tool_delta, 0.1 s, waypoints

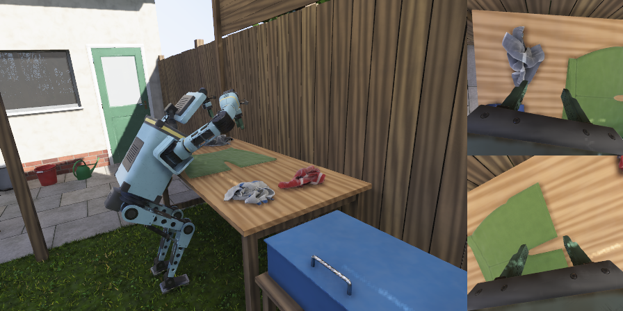R 24 306 1718, 26 96 9, 31 0 -95, 70. L -204 296 2246, 26 96 8, 30 0 -95, 67. Base. Camera 776, -2 28 96, 100 6 0

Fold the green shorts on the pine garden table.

R541493568499499501491 L512543563500498501494 B501500500
